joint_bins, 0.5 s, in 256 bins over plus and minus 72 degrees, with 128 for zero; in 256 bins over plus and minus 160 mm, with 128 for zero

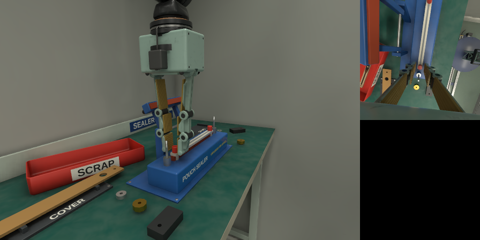R joints -5 39 124 -1 17 -84, 650 57 99, 0 0 -100, -100 0 0, 31. Torso joints 166. Camera 404 424 257, 52 -82 -23, -85 -53 -3

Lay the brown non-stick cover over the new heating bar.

127 121 125 128 137 129 45 128
